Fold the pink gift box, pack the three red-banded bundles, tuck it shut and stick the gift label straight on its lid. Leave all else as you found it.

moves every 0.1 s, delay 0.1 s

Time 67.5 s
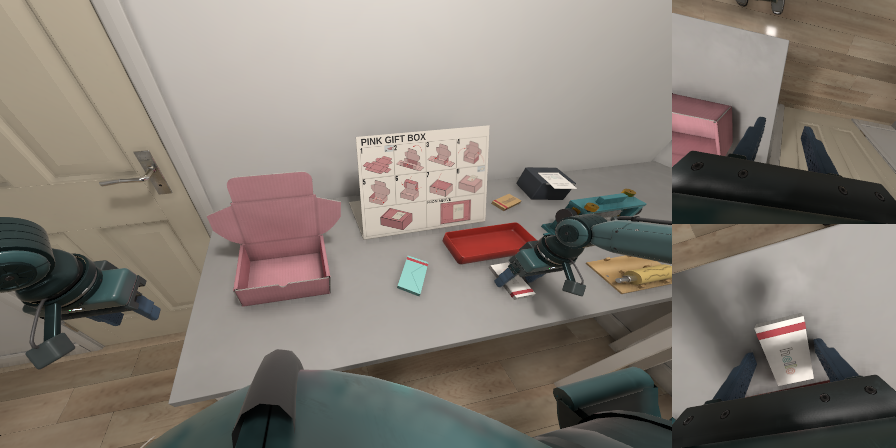C543 R618635342498599514402500482081e629539272 L413599300498598518401501483050e368529234 E489543

hold
R499501500500500500471
hold
hold
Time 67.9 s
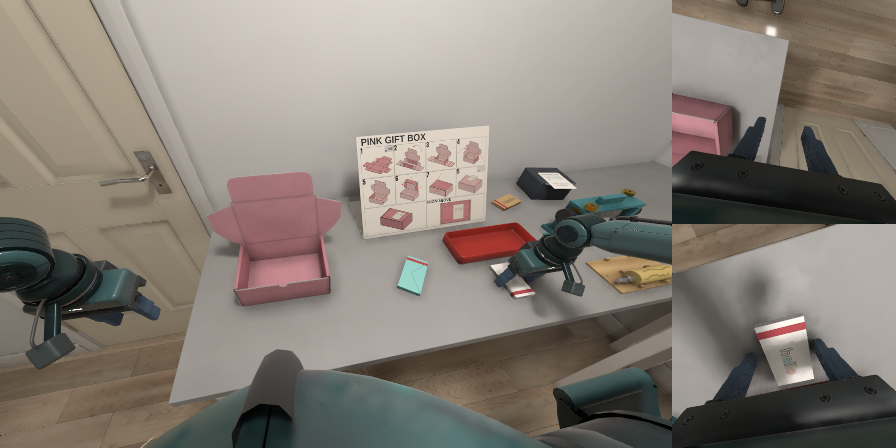C543 R619635342499599514402501482066e629539271 L413599300498598518401501483050e367529234 E489543

hold
hold
R499501500
R500500500
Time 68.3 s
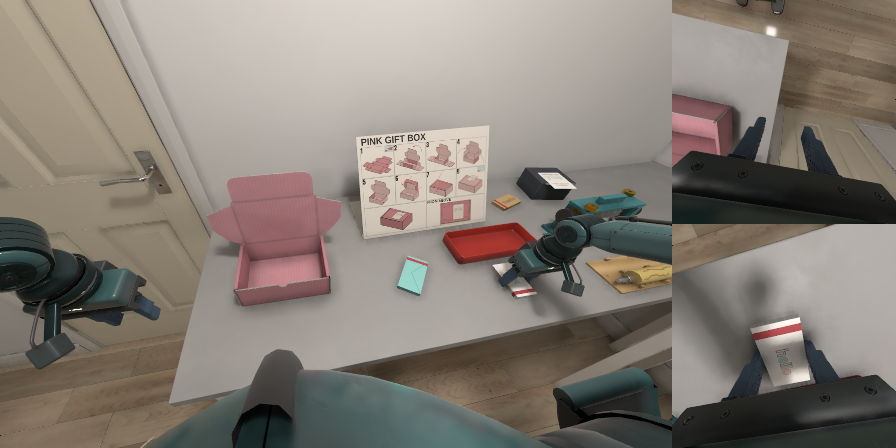C543 R618635342498599514402501482055e629539272 L413599300498598518401501483050e367529234 E489543

R499495500499500501496
R499487500
R500470499
R501456497
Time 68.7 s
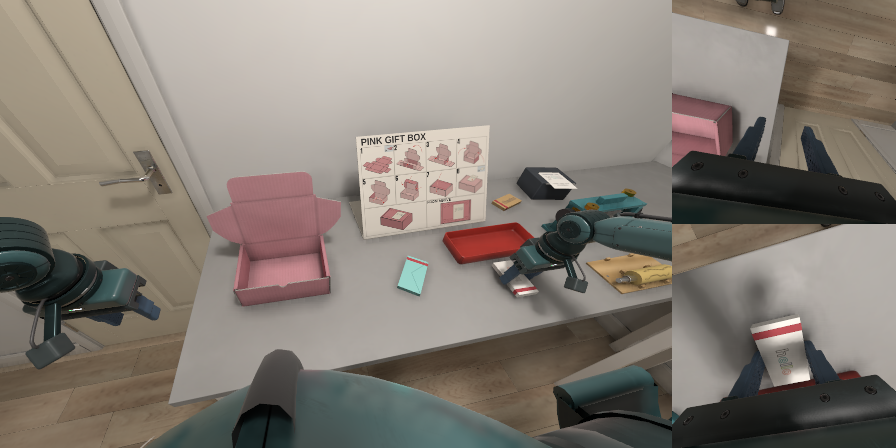C543 R618629341498599513402500482054e630538268 L413599300498598518401501483050e367529234 E489543

R500449496501499500500
R501453497500499500500
R501471498
R500490499
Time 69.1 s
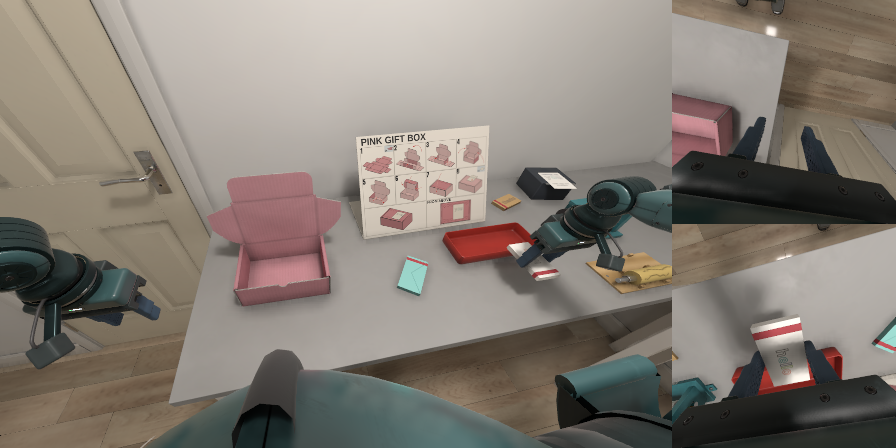C543 R619610340497599514402500482054e632538260 L413599300498598518401501483050e367529234 E489543

hold
hold
R477497502
R454493503
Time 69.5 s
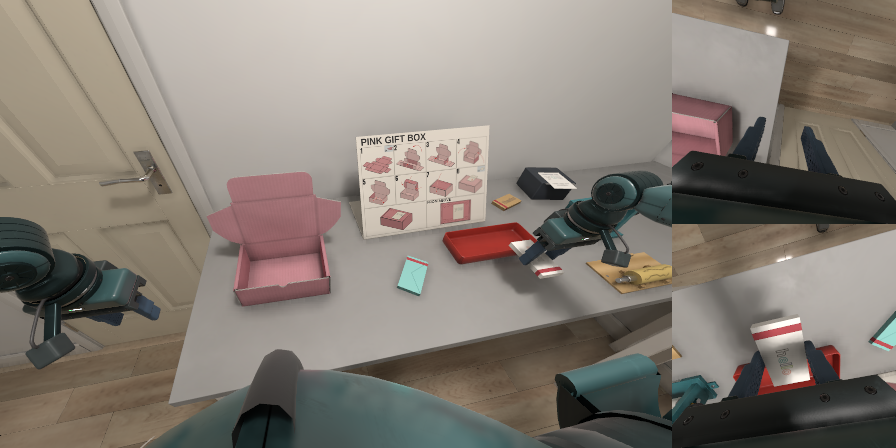C543 R615610340497599514402500482054e632538261 L413599300498598518401501483050e367529234 E489543

R444491503
R446491502
R446492502499500500500
R446491503
